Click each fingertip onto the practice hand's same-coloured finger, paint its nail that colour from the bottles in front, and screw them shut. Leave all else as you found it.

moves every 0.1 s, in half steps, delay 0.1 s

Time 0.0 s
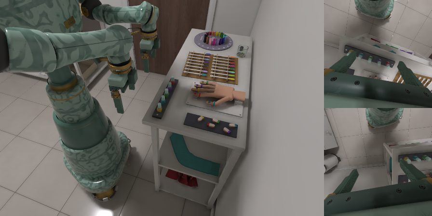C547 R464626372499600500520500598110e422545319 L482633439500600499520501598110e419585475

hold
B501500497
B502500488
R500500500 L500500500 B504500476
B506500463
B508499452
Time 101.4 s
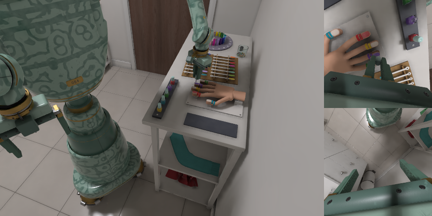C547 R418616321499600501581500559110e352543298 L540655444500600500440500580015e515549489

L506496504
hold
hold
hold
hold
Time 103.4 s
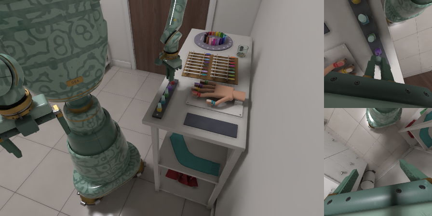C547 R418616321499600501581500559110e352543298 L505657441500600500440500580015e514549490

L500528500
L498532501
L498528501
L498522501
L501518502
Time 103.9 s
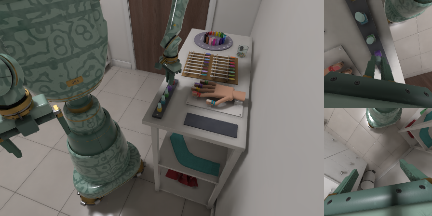C547 R418616321499600501581500559110e352543298 L505663441500600500440500580015e514555490

L501514502
L501516502498508501500
L501516502499546503500
L501518502501590502500
L500518500501614502500
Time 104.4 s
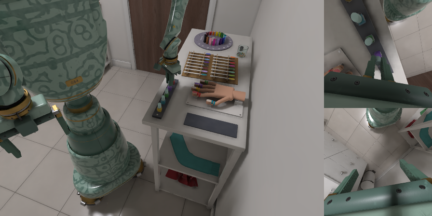C547 R418616321499600501581500559110e352543298 L505664441500600500458500591015e514557490

L500510500500620500500
L500504500500618500500
L500504500500618500500
L500504500500620500500
L500504500500620500500
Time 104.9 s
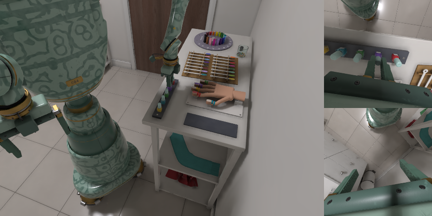C547 R418616321499600501581500559110e352543298 L505666441500600500559500581015e514557490

L500504500500618500500
L500504500502618499500
L500504500500620500500
L500504500500620500500
L500504500500618500500
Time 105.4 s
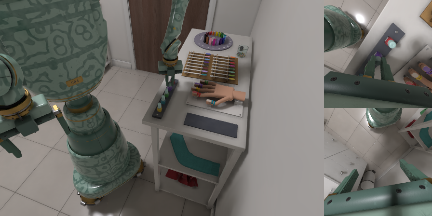C547 R418616321499600501581500559110e352543298 L505666441500600500599500486015e514558490

L500504500500618500500
L500504500500618500500
L498504501500620500500
L498504501500620500500
L498504501500618500500
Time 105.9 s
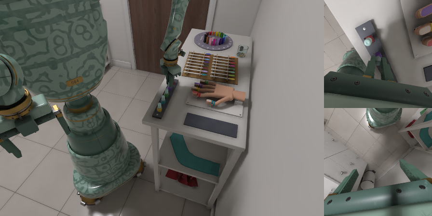C547 R418616321499600501581500559110e352543298 L505666441500600500536500407015e514558489

L498504501501618502500
L498504501501620502500
L498504501501620502500
L498504501500618500500
L498504501501618502500
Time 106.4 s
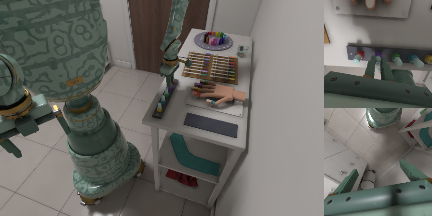C547 R418616321499600501581500559110e352543298 L505666441500600500436501423015e514558489

L498504501501620502500
L498504501501620502500
L498504501501610502500
L498504501501570502500
L498504501500528500500
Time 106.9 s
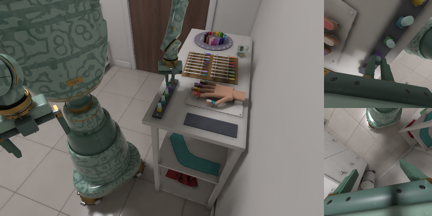C547 R418616321499600501581500559110e352543298 L505666441500600500401500514015e514558489

L498504501500506500500
hold
hold
L498504501501498502510
L498504501501498502509
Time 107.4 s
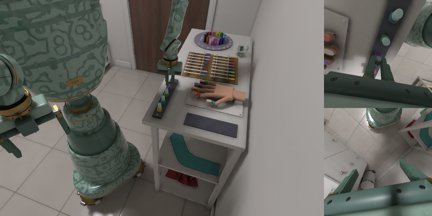C547 R418616321499600501581500559110e352543298 L505666441500600500402500520015e514558489

L500502500500500500500
hold
L500498500500492500500
L500498500500450500500
L500498500500404500500
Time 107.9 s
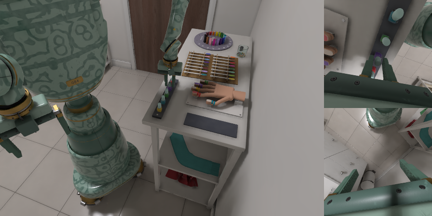C547 R418615321499600501581500559110e352543298 L505667441500600500401500514024e514559489

L500498500500382500500
L500498500499378498500
L499498503499376498500
L499498503500376500500
L500498500500376500500
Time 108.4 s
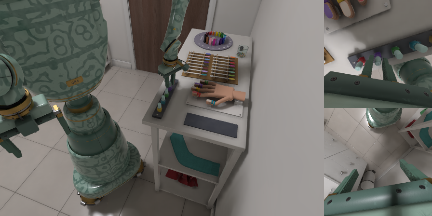C547 R418616321499600501581500559110e352543298 L505666442500600500439500420024e514558490

L500498500500376500500
L498500501500376500500
L500500500499376498500
L500500500499376498500
L500498500500376500500
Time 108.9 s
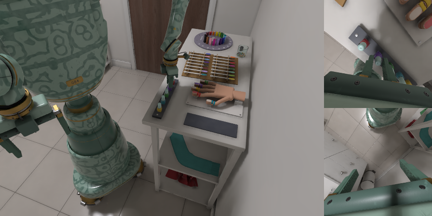C547 R418616321499600501581500559110e352543298 L505666441500600500545500411024e514558490

L500498500500378500500
L500500500500378500500
L498500501500376500500
L498500501500376500500
L498500501500376500500
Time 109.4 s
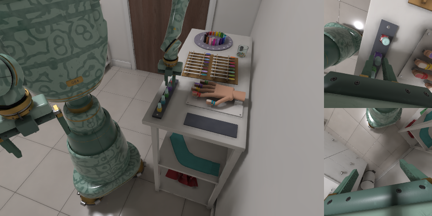C547 R418616321499600501581500559110e352543298 L505666441500600500600500500024e514558490

L500500500499376498500
L500498500499376498500
L500498500498376501500
L500500500498376501500
L500500500500384500500
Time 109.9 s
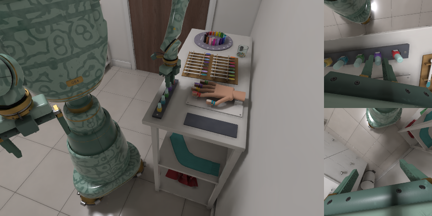C547 R418616321499600501581500559110e352543298 L505666441500600500544500590024e514558490

L498500501500426500500
L498500501500472500483
hold
hold
L500498500
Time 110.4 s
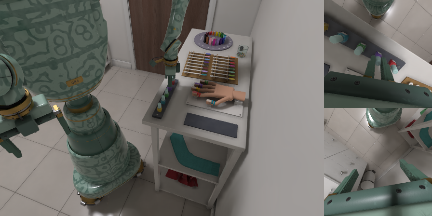C547 R418616321499600501581500559110e352543298 L505666441500600500501500600015e514558490

L500498500500508500500
L500500500500550500500
L500500500500594500500
L500500500500618500500
L500500500500622500500
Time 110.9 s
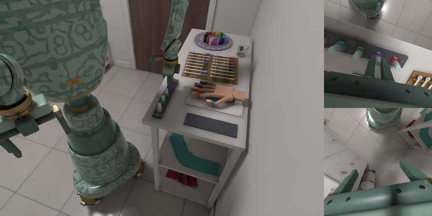C547 R418616321499600501581500559110e352543298 L505666441500600500544500590015e514558490

L500500500500624500500
L500500500500624500500
L498500501500624500500
L498500501500624500500
L498500501500624500500
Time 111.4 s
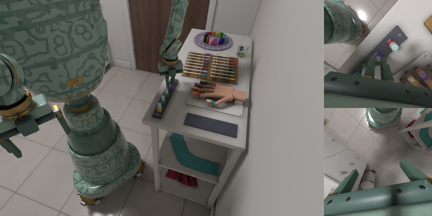C547 R418616321499600501581500559110e352543298 L505667441500600500600500500015e514558490

L498500501502624499500
L498500501502624499500
L498500501501624502500
L498500501501624502500
L500500500500624500500
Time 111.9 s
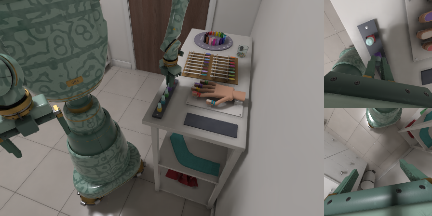C547 R418616321499600501581500559110e352543298 L505667441500600500544500410015e514558490

L500500500500624500500
L498500501500622500500
L498500501500622500500
L498500501500624500500
L500500500501624502500
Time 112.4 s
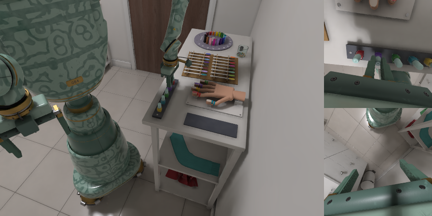C547 R418616321499600501581500559110e352543298 L505667441500600500439500421015e514558490

L500500500503624501500
L498500501500624500500
L498500501500616500500
L500500500500578500500
L499500498500534500500
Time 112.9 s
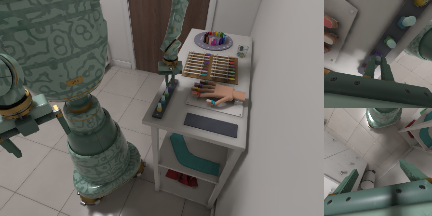C547 R418616321499600501581500559110e352543298 L505667442500600500401500512015e514559490

hold
hold
L500500500500504500510
hold
hold
